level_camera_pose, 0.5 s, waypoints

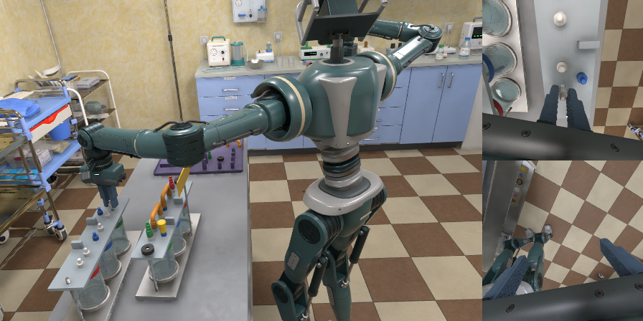R 408 392 1498, 0 100 0, 78 0 63, 110. L -407 559 854, 0 100 0, -97 0 26, 14. Base. Camera 731, -3 46 89, 100 5 0
R602598625500600500578500563110 L398640464500600500403500526014 B500500500

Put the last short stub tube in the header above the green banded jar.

L398643464500600500403500526010
